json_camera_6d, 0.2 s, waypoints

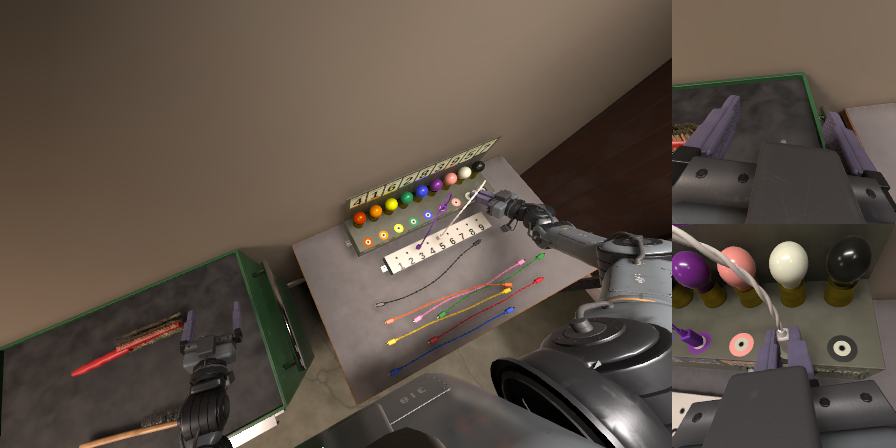R 529 -112 902, -51 -44 74, 80 -56 22, 13. L -304 223 600, -27 -66 70, 96 -14 25, 94. Base. Head -25 68. Camera 904, 0 -37 -93
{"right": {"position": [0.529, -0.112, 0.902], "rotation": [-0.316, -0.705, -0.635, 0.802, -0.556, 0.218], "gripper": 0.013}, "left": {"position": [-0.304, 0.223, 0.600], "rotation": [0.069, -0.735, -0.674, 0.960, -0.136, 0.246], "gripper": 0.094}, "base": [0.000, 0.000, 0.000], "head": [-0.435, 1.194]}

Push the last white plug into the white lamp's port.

{"right": {"position": [0.528, -0.106, 0.909], "rotation": [-0.324, -0.713, -0.622, 0.802, -0.556, 0.219], "gripper": 0.000}, "left": {"position": [-0.304, 0.223, 0.600], "rotation": [0.069, -0.735, -0.675, 0.960, -0.136, 0.246], "gripper": 0.094}, "base": [0.000, 0.000, 0.000], "head": [-0.433, 1.194]}
